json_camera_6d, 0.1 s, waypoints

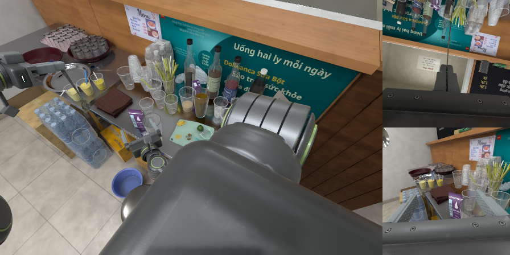R -218 0 715, -50 -66 56, 86 -40 31, 110. L -377 -176 503, 51 -43 74, -85 -35 39, 1. Camera 817, 0 -59 -80
{"right": {"position": [-0.218, 0.000, 0.715], "rotation": [-0.021, -0.635, -0.772, 0.864, -0.400, 0.306], "gripper": 0.110}, "left": {"position": [-0.377, -0.176, 0.503], "rotation": [-0.091, 0.835, 0.542, -0.853, -0.346, 0.390], "gripper": 0.001}}

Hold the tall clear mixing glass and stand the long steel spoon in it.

{"right": {"position": [-0.178, 0.024, 0.748], "rotation": [-0.020, -0.638, -0.770, 0.870, -0.390, 0.301], "gripper": 0.110}, "left": {"position": [-0.376, -0.200, 0.471], "rotation": [-0.083, 0.834, 0.546, -0.852, -0.343, 0.395], "gripper": 0.000}}
